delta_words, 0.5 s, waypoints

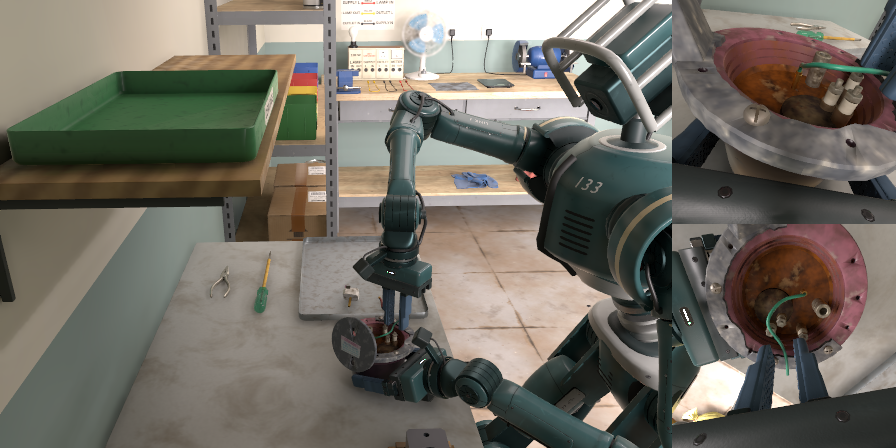R 105 597 953, 0 100 0, -80 0 60, 20. L 71 679 926, -73 29 61, 64 -2 77, 99. Base. Camera 703, 0 39 92, 100 1 0

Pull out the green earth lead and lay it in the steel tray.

R close 20 L right 0 tipaway 0 close 10
